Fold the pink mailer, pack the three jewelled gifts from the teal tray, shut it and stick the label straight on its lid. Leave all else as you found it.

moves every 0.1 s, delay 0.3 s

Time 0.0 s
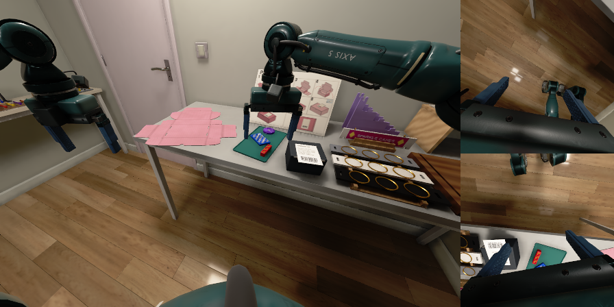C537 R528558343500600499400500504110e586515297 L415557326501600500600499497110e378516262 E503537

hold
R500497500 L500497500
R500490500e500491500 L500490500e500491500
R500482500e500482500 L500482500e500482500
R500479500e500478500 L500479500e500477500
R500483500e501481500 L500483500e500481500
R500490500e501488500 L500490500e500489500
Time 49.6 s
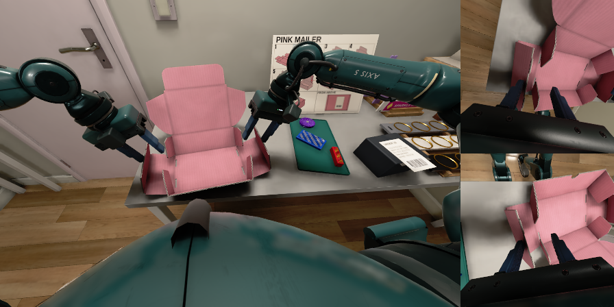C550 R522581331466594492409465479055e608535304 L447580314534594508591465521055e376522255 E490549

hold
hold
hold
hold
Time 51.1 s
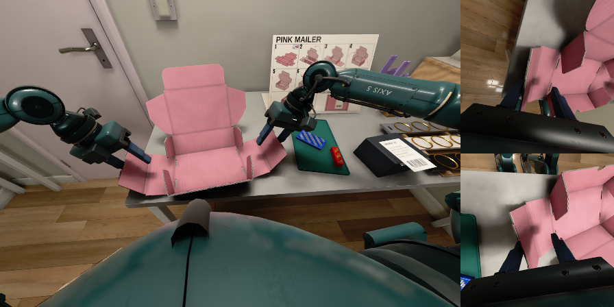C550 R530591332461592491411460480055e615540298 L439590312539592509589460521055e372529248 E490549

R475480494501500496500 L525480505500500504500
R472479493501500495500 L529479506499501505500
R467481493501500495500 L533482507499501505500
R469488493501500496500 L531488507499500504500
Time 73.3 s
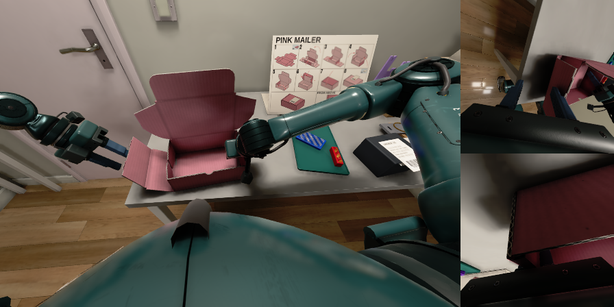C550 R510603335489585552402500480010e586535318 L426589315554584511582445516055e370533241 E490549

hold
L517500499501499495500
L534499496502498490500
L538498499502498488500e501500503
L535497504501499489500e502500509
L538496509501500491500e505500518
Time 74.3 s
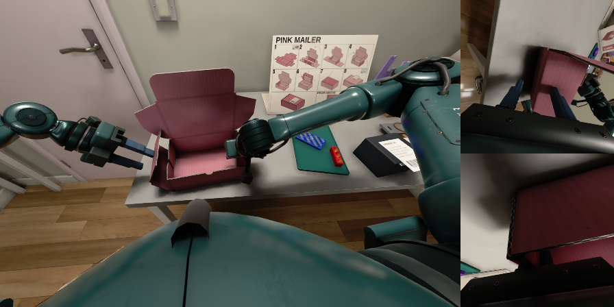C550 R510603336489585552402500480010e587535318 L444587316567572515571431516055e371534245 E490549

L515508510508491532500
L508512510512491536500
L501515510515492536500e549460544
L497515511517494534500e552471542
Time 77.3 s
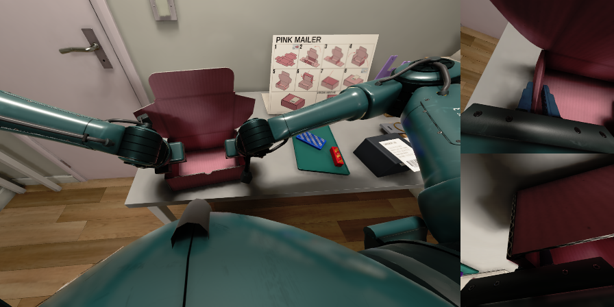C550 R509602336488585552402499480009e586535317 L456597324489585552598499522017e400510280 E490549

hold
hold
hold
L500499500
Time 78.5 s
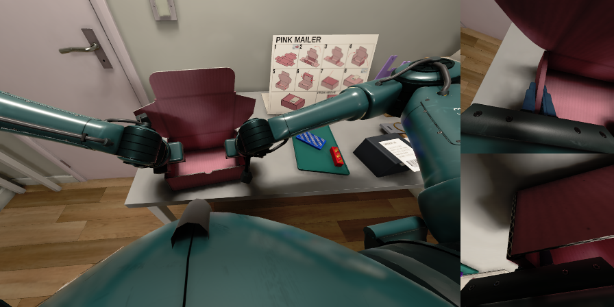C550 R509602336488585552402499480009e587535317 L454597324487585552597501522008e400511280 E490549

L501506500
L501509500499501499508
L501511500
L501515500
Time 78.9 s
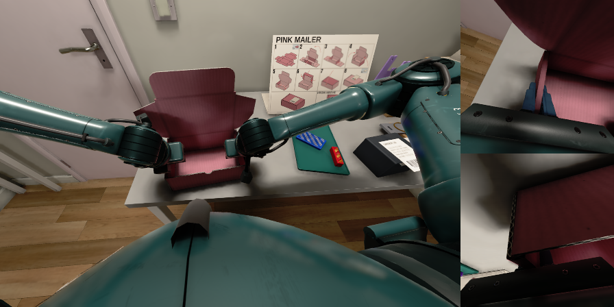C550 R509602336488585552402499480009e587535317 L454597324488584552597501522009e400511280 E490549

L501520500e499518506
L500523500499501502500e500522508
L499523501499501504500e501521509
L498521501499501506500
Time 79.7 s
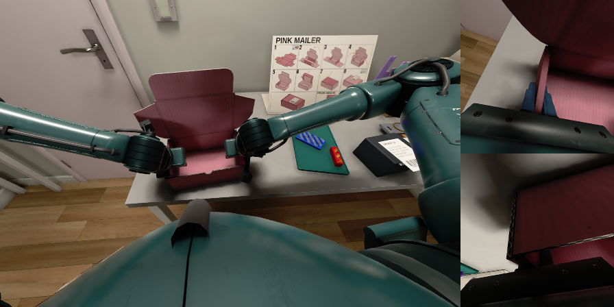C550 R509603336489585552402499480009e586535318 L454601324486583554598502522010e399518283 E490549

hold
L498519502502500503500
hold
hold
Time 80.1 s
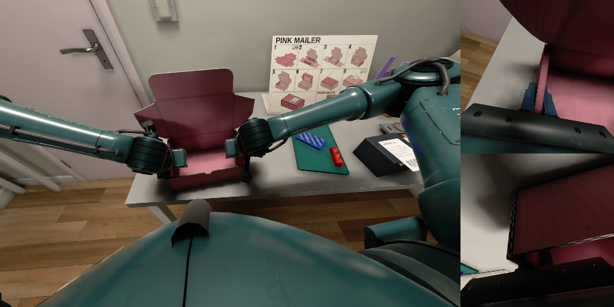C550 R509603336489585552402499480009e586535318 L454601324484583553598505521011e400518283 E490549

R503513501500500499500 L500517501500500499510
R503516499500499499500 L502514500498500495507
R503518499 L502509501499500496500
R503520499 L500502502
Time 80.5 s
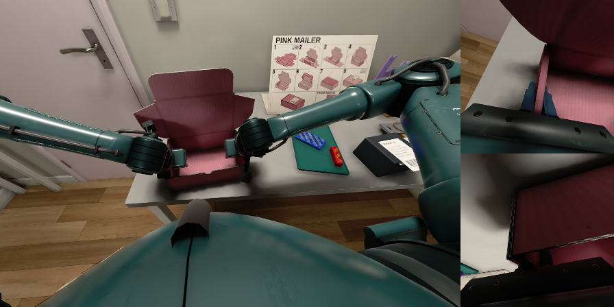C550 R509603336489585552402499480009e586535318 L454601324484583554598505521011e399518283 E490549

R503520499 L499498503
L499495503
hold
R503519500
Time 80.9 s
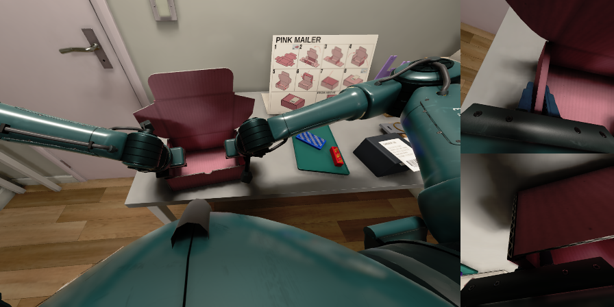C550 R509603336489585551402500479010e586535318 L455602323490586550598499521018e397518281 E490549

hold
hold
R501513501502499500540 L500501501500500500527
R500507503502499500540 L501499500
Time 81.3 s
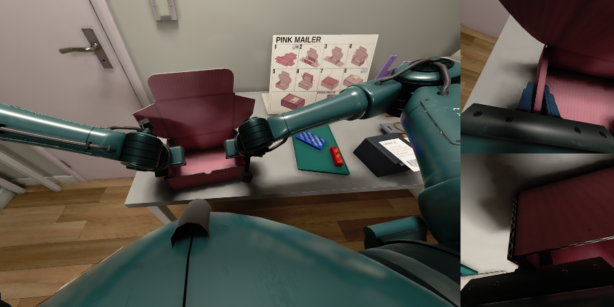C550 R509603336489586551402500479009e586535318 L455600324489585552598500521018e397518281 E490549

R500503503502499500540 L501490495e499490496
R500498503503499501540 L502479488e500484493
R501490497503500501540 L503468481e497477488
R503479489502500500539 L502460478500502499500
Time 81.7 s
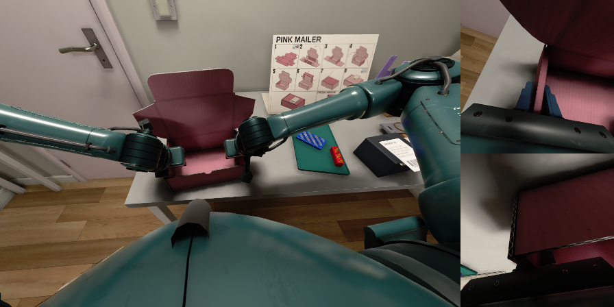C550 R509603335489586549402500478019e586535317 L455600323489585552598500521026e397517280 E490549

R505466480 L494457487502513499500
R508460476500502501500 L486461499503525498500
R516465483495511502500 L481470510504531497500
R525474493490520503500 L480478514504532497500
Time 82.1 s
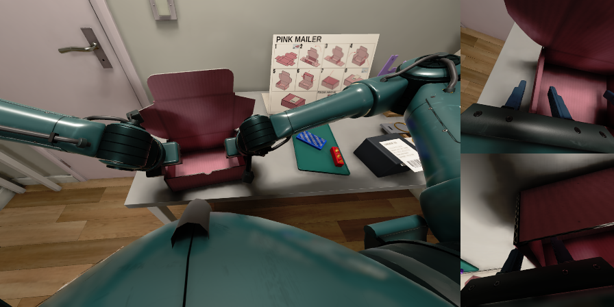C550 R509599333488585551402500478055e587533316 L456588316490585552598499520045e395509274 E490549

R529484502486525504500e521491487 L480483516504532497500
R528492507486526505500e520495487 L481483516505531497500
R526497510486527505500 L481483515505529498500
R526498511487527505500 L481483514505529498500e489526484
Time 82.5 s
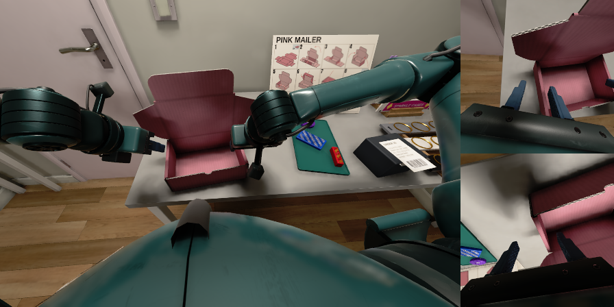C550 R516584326493588547400496492076e593526313 L449574318515582556598496481045e378512251 E490549

R527498511487527505500 L481483513504530498500e491529493
R528498511487528505500 L480484512504531498500e496526504
R531498513487532505500 L478481514505535497500e501516514
R534498516487537506500 L476479514506537496500e505509523
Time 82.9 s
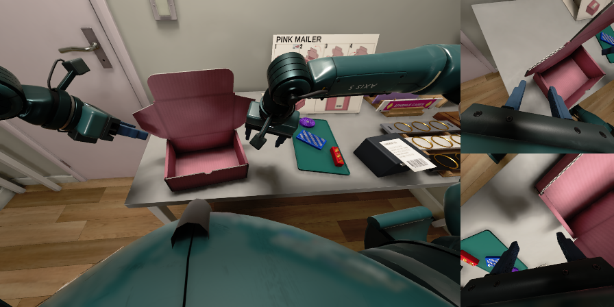C550 R527581330501596530405492531076e601525308 L441566324540577549581495442045e371521239 E490549

R536498517489539506500 L478480512506533496500
R537498517492540504500 L484485509504525497500
R537499517495541503500 L491491505503514499500
R538500518497541502500 L497497502
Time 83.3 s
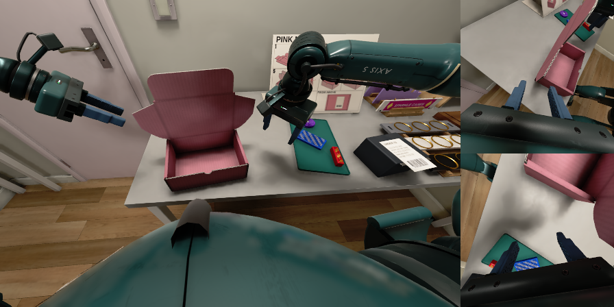C550 R540580335502599510430495571076e608527303 L431558329563572529545497411045e371528244 E490549

R538500518499541501500 L500500500500501500500
R537500518500542500500
R537503518500542500500e509500489 L500501500500500500500
R537507518500541500500
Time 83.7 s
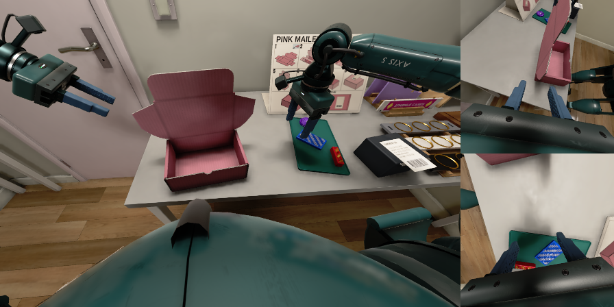C550 R555580342500600500482500598076e614529297 L427554332570569516523500403045e373528250 E490549

R534519516500537500500
R528532514500531500500
R518535509501520499500
R507529504501508499500
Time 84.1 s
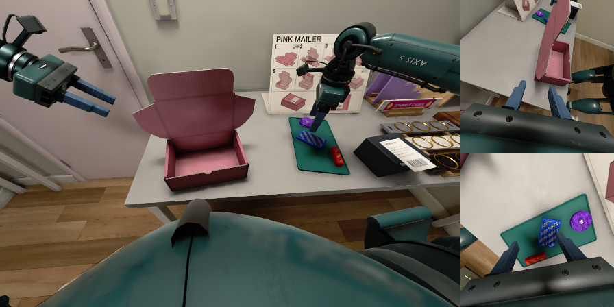C550 R570581350499600500541501591076e618530293 L427554332571569516522500402045e373528251 E490549

R501517500
R500506500500500500500
hold
hold
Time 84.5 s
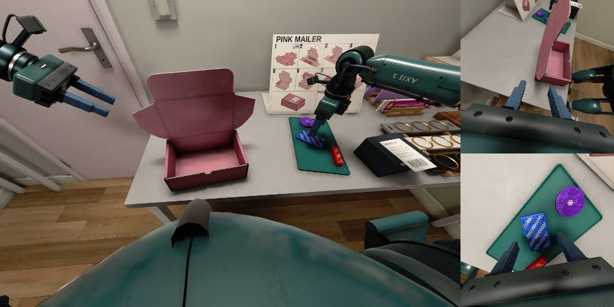C550 R579593354500600500567500574076e619534292 L427554332571569516522500403045e373528250 E490549

hold
hold
hold
R500499500 L500500499
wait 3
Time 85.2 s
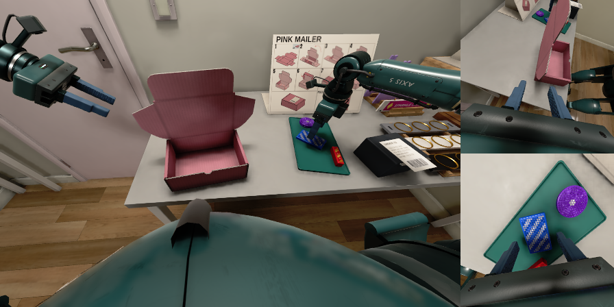C550 R579595354500600500567500574076e619534292 L427554332571569516522500403045e373528250 E490549

R500507500
R500514500
R499520500500499500500
R499522500
R499517500
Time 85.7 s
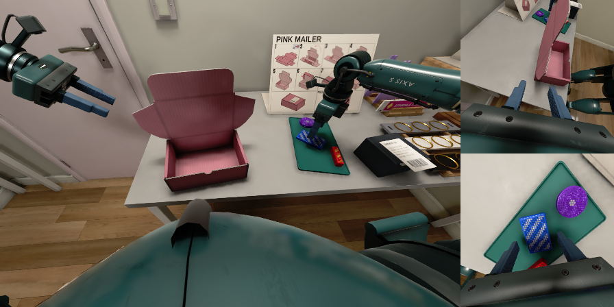C550 R579595354500600500567500574076e619534292 L427554331571569516522500403045e373528250 E490549

R500510500
hold
R500501500
hold
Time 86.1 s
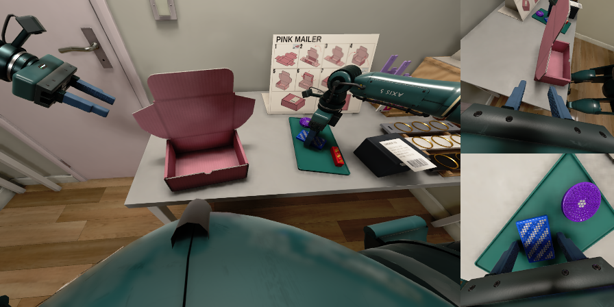C550 R578603354500600500566500575076e619537292 L427554331571569516522500403045e373528250 E490549

hold
R500500500500499500478
hold
R500500500500500500500
hold
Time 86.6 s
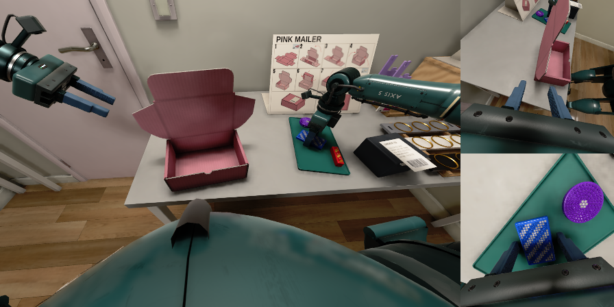C550 R578604354500600500566500575076e619537293 L427554331571569516522500403045e373528250 E490549

hold
hold
R500493500
R500481500
R499465500500499500500e501489498
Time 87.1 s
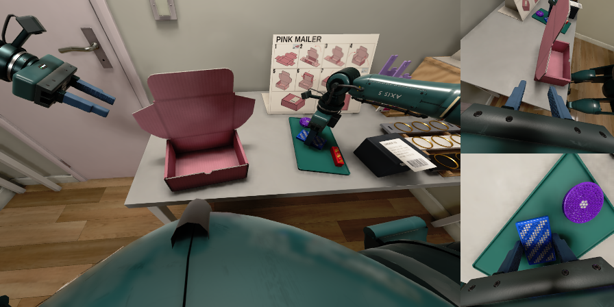C550 R578604354500600500566500575059e619537293 L427554331571569516522500403045e373528250 E490549

R498450499500498500500e501483497
R490449494500489500500
R479459486500475500500
R469475481500465499500
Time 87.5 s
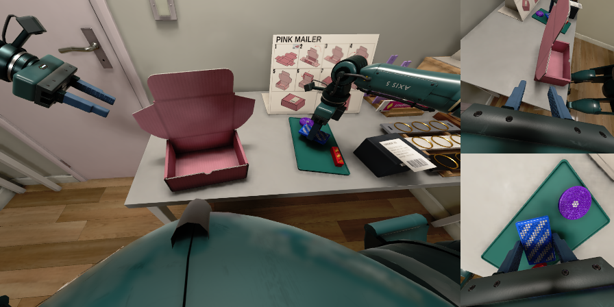C550 R578595354500600500565500576058e619535292 L427554331571569516522500403045e373529250 E490549

R465488479500460499500
R463497479499459500500
R464500478499459500500
R463501478500459500500
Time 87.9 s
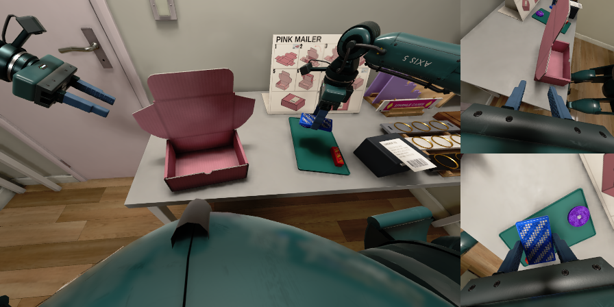C550 R569579348500600501533499594058e619530292 L427554331571569516522500403045e373528250 E490549

R460500479500459500500e487495514
R457500480500459500500e482493518
R453500481501459499500e476492522
R447500483502460499500e470494526
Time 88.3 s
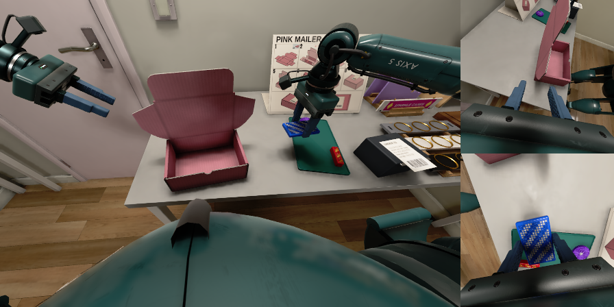C550 R554579339500600501474499597058e615529296 L427554331571569516522500403045e373528250 E490549

R441499484503461499500e460494530
R436499486504462499500e451492531
R434500488505464499500e446493529
R434500489505465499500e442495525
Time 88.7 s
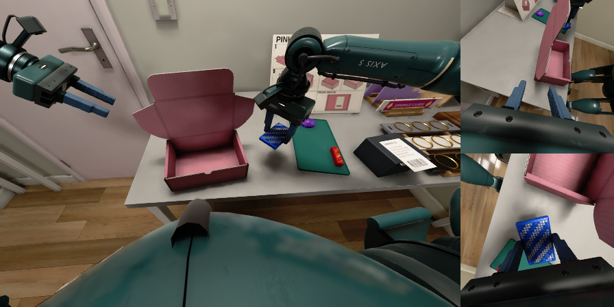C550 R533579331501600502425499566058e606526305 L427554331570569516522500403045e373528250 E490549

R434500489504466499500e440495520
R435502489504467499500
R438507490503468499500
R453520492500475499500
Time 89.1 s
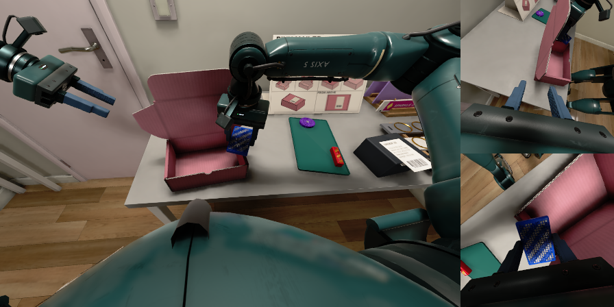C550 R506579326500600509402498519058e584524317 L427554331570569516522500403045e373528250 E490549

R474536497495487499500
R492547501492496499500
R499549503492500499500
R501539502494500499500
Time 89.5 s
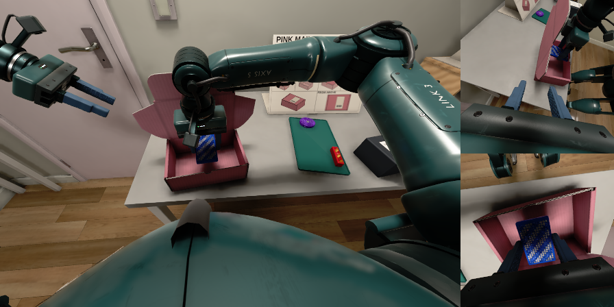C550 R484585322498599510402500479058e561525321 L427554331571569516522500403045e373528250 E490549

R500523501
R500510500
hold
R501500500
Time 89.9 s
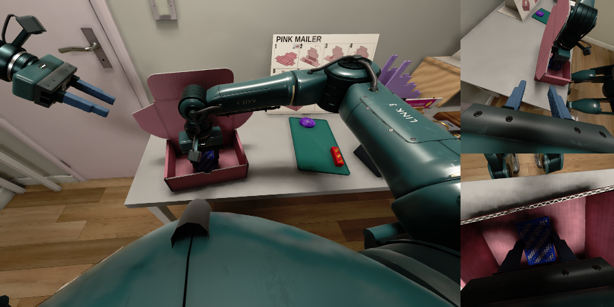C550 R483603323500600500403500477058e557536322 L427554331570569516522500403045e373528250 E490549

hold
hold
R500500500500500500515
hold
hold
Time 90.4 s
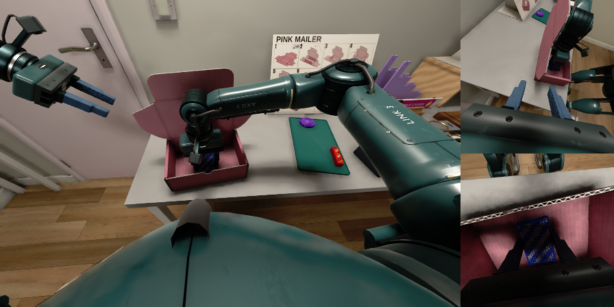C550 R483604323500600500403500477058e557538323 L427554331571569516522500403045e373528250 E490549

hold
R500493500502500500500
R500481499504500501500
R501464499506500501500
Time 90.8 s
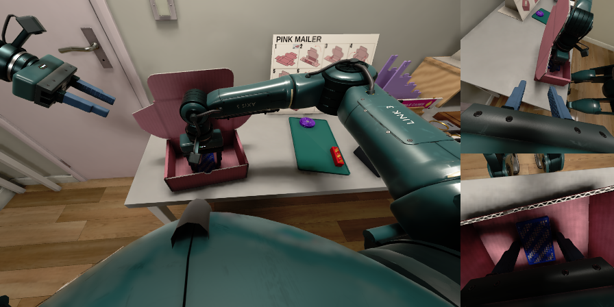C550 R483604323500600500403500477073e557538323 L427554331571569516522500403045e373528250 E490549

R501451498508500502500
R513451500507502501500
R534462504504505501500e535477494
R553478509500508500500e552486491
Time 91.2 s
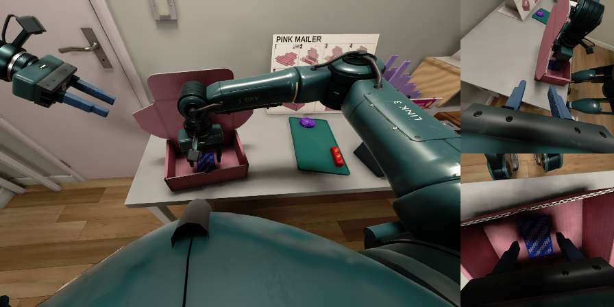C550 R483597323499600505403500477073e558533322 L427554331571569516522500403045e373528250 E490549

R563490511497510500500
R567498512495510500500
R568499512495510499500
R568500512495511499500
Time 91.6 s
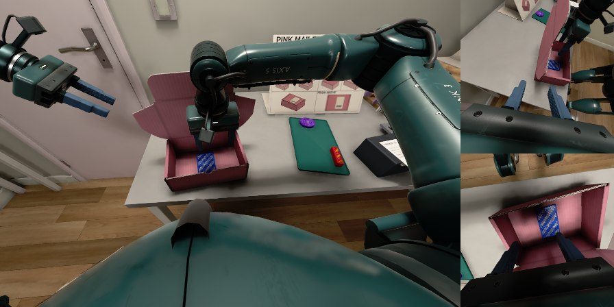C550 R495581324497599512401499484073e571524320 L427554331571569516522500403045e373529250 E490549

R567499514495511499500
R566499520496512499500e544506469
R562499528497514499500e535504472
R557500537498516499500e524504479
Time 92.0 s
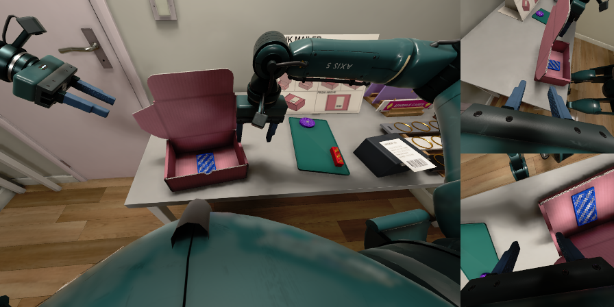C550 R522580329499600505400499499073e596527311 L427554331571569516522500403045e373529250 E490549

R552500545499517500500e512504489
R548500549500518500500e504501496
R546500551500518499500
R545501553500518499500
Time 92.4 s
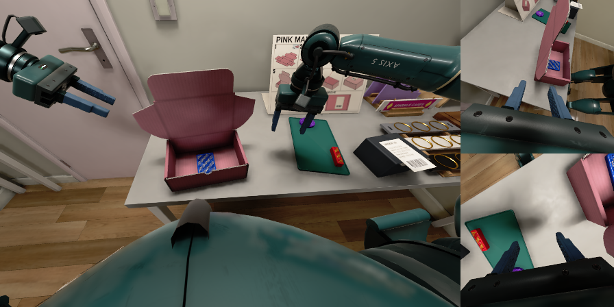C550 R548579340500600500402499518073e611529300 L427554331571569516522500403045e373529250 E490549

R544502553500518499500
R540510547501516500500
R532525538501513500500
R521534527501509499500
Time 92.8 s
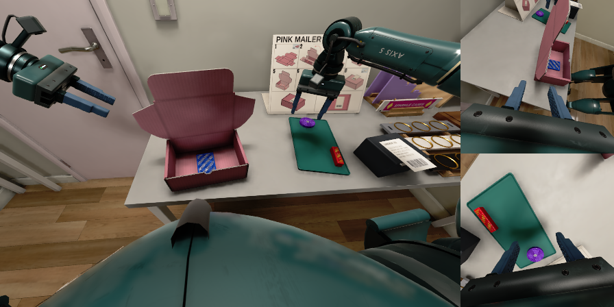C550 R568579361499600499410500543073e611530301 L427554331571569516522500403045e373528250 E490549

R509533515501505499500
R501523506
R499511501
R499503500
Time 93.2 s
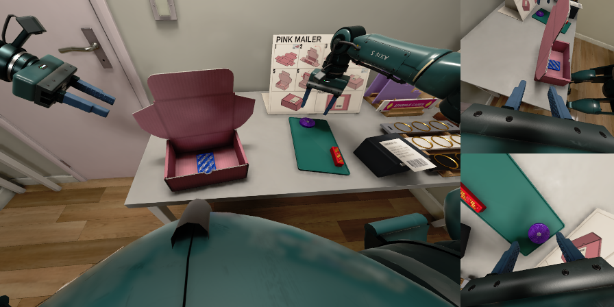C550 R582588376499600499419500559073e605533306 L427554331570569516522500403045e373528250 E490549

hold
hold
R500504501500494500503
R500509501500487500500
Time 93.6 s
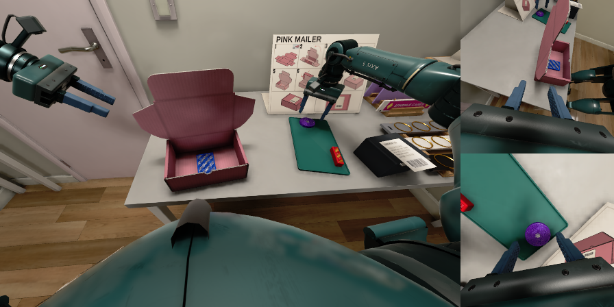C550 R582594378500600500420500560073e605535307 L427554331571569516522500403045e373528250 E490549

R499517502500483500500
R499522502500483500500
R500520501500489500500
R500512500
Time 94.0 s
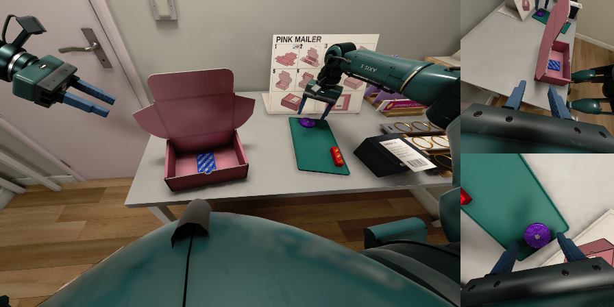C550 R582596378500600500414500551076e605536307 L427554331571569516522500403045e373528250 E490549

R500505500
hold
hold
hold
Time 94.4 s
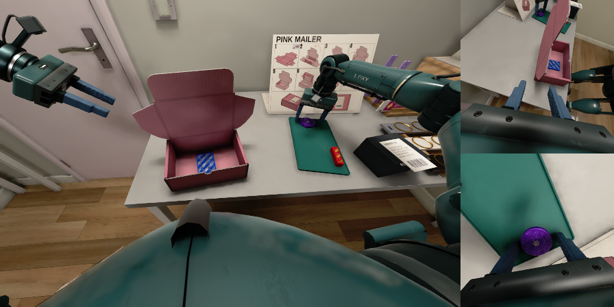C550 R582603379500600500408500539076e604539307 L427554331571569516522500403045e373528250 E490549

R500500500500500500477
hold
hold
hold
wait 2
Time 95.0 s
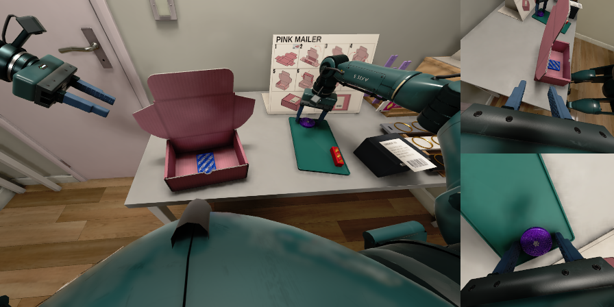C550 R582603379500600500408500539066e604539307 L427554331571569516522500403045e373528250 E490549

R500493500
R500480500
R499463499500501500500
R497449496
R488449485500505500500e508477492
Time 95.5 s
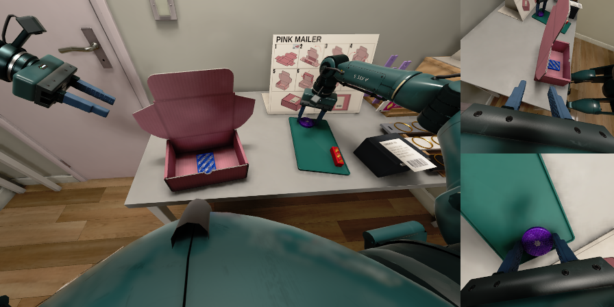C550 R582603378500600500408500539059e604539307 L427554331571569516522500403045e373528250 E490549

R474462469500512500500
R462480456500517500500
R456492450499519500500
R454499447499520501500
